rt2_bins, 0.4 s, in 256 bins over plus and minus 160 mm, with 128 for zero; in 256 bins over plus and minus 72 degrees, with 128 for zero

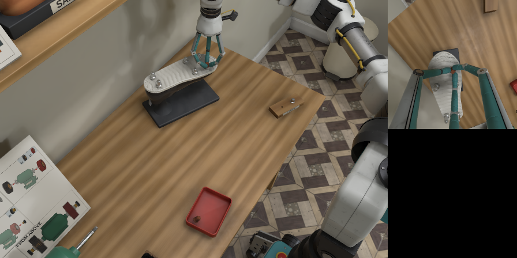R 633 -214 184, 0 0 -100, -54 84 0, 10, tips 0 -11 199, 13 -1 200, -2 10 197. Base. Camera 113 537 1071, 35 -47 -81, -78 -63 3

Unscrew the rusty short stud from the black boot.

0 128 128 128 128 128 132 255 128 128 128 126 131 128 125 124 128 128 128 128
